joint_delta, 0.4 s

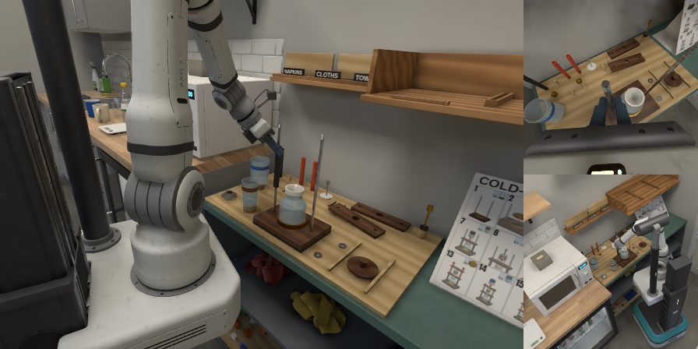R joints -48 2 138 -69 37 114, 418 214 253, 65 -12 -75, -17 -99 1, 16. Torso joints 491. Base. Camera -2 -472 520, 43 81 -40, 89 -46 4

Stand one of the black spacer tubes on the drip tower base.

R502614538288468757484 B500500500
